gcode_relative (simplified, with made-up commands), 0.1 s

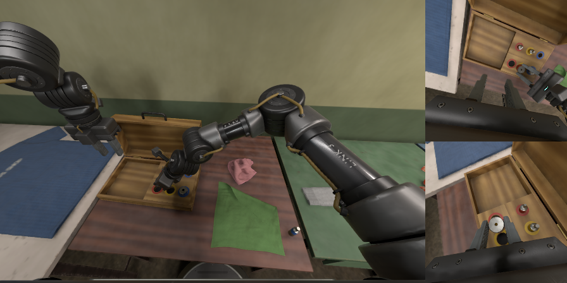R 429 214 122, 17 62 -77, 96 -28 -1, 33. L 436 330 282, 0 0 -100, 0 -100 0, 40. Base. Head 0 45. Camera 132 1 633, 71 0 -71, 0 -100 0

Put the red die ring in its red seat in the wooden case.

T1 G91 G1 X-0.1 Y6.8 Z-9.4 A0.0 B0.0 C0.0 S28.0
